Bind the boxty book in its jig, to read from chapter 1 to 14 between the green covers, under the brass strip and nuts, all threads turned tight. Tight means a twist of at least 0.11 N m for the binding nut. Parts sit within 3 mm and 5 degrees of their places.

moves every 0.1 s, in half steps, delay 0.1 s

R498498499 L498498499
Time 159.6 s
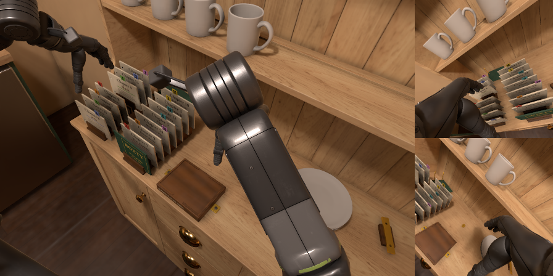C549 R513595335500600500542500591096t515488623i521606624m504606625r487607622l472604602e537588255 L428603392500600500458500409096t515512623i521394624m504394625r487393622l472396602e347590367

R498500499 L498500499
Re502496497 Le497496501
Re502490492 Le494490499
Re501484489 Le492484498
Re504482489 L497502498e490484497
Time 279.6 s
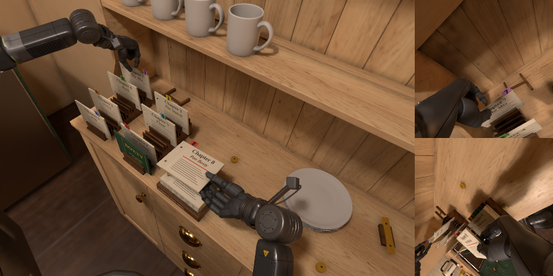C549 R505644342425492566506598519000t516539625i521556625m504554625r487550621l473551609e518648233 L436638453505600507441508420005t515467624i516439626m507456574r490460566l478461559e350601394

R499516497 Lt500495500i501506500
R499516497 Li501506500
R498516499e492514502 L499498497t500496500i501507500
R498514499 Lt500496500
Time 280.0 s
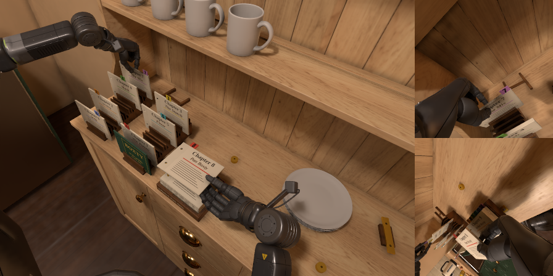C549 R505647342425492566506598519000t516540625i521556625m504554625r487550621l473551609e517650232 L436638453505600507441508420000t515463624i516444626m507456574r490460566l478461559e350601394

R499508497 Lt500499500i500503499
Lt501494498i501507497m500500499r500500499
Lt501488495i502512495m500500497r500500497l501500497
Lt501485494i502514494
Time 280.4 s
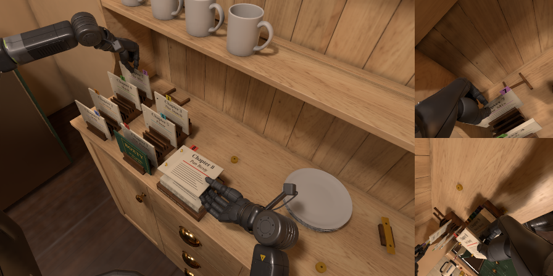C549 R505649342425492566506598519000t516540625i521556625m504554625r487550621l473551609e517651233 L436638453505600507441508420000t515463624i516447626m507456574r490460565l478461559e350601394

Lt501486495m500500497r500500497
Lm500500497r500500497l501499498
Lm500500497l501499498
Lm500500497r500500497l500499498
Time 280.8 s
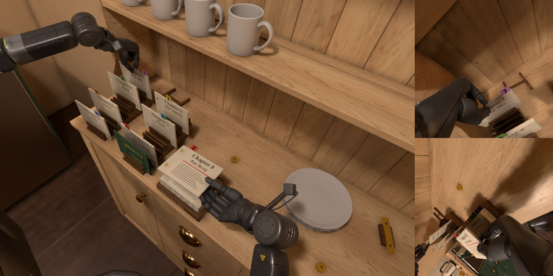C549 R505649342425492566506598519000t516540625i521556625m504554625r487550621l473551609e517651232 L436639453505600507441508420000t515462624i516447625m507456569r490460561l479460555e350601394

hold
Lm500500497r500499497l500500498
hold
Lm500500497r500499498l500499498
R498502496499500497500 L499486497
R497512498495500493500 L499466497m500499497r499499499
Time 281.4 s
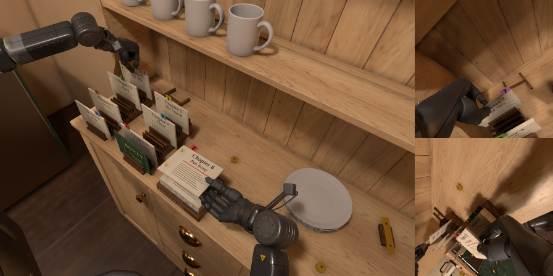C549 R505649342425492566506598519000t516540625i521556625m504554625r487550621l473551609e517651232 L436638453505600507441508420000t515462624i516447625m507456565r490459557l478459552e350601394

R497522498491502488500 L496450491505500496500
R497524498489502487500t498516494i499490497r501498499 L492444482512500491500
R497518498493500489500t499508498i499495499m500499500r500499499 L483446474520500486500r500499499l500500499
R497508498t500499500i500499500m500499500r500499500 L478450469527500481500
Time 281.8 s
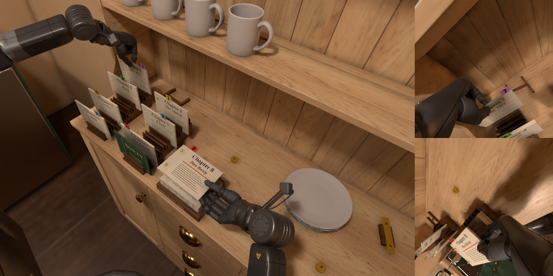C549 R505653342426501567513598513000t516540624i521556626m504554625r487551622l473551609e517650232 L435630452508599510442513420000t515462624i516447625m507455563r490458557l478459552e347600393

R499502497t500498500i500500499m500501499r500500499l500501500 L475454467531500478500
Rt500498500i500501499m500502499r500501500l500502500 L476456466531500478500
R507500492t500498500i500502500m500503500r500502500l500503500 L479450465529500477500
R517504482t500497500i500503500m500503501r500503500l500504500 L480438466528500479500
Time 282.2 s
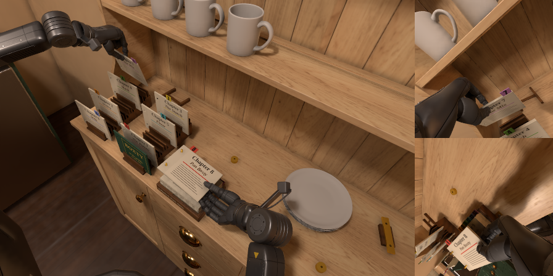C549 R504655342425504566516598512004t516538625i521558626m504556625r487552621l473553609e518650232 L430620446523592533446540426000t515462624i516447625m507455563r490458556l478459551e332602385

R525502475501502498500t500494500i500505500m500505501r500506500l500506500 L498434455520500486500
R529492473508500493500t499493499i500506499m500507500r501508499l500508500 L527440437507500495500
R523480481517498487500t499495500i500505500r500509500 L552456421495500504500
R511472493528498479500i500502500r500507500l500508500e501498487 L560470414491500508500e556474532
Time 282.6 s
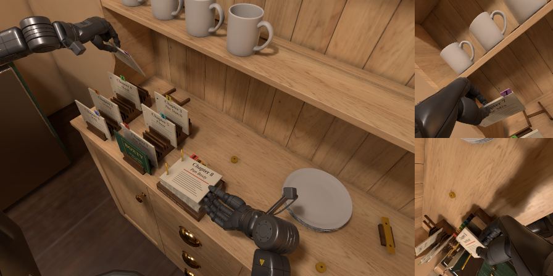C549 R509654337425504567519597516016t516532624i521564625m504562625r487559621l473560609e518649227 L432607436531585542450552431000t515462624i516447625m507455563r490458556l478459551e332601386

R499466502537498471500i500499500e490512476 L563480414488500509500e565468532
R494458506546498464500 L561484413488500509500e572466531
R492452507553498459500 L563488409488500509500e583468531
R492450507554496457500 L564490407488500509500e588464527
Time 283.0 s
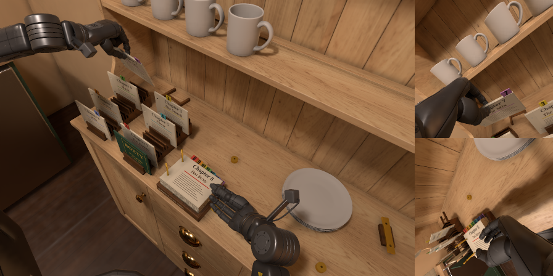C549 R509647338425502566539582541019t515530625i521564625m504564625r487564621l473566609e515652223 L445604418525590535447543427000t515462624i516447625m507455563r490458556l478459551e347595392

R493452508553496459500 L565496410488500509500e591464522
R493448508556496458500 L565496410488500509500e595460515
R493452508553496459500 L564498412488500509500
R493454508549498461500 L562498411488500509500
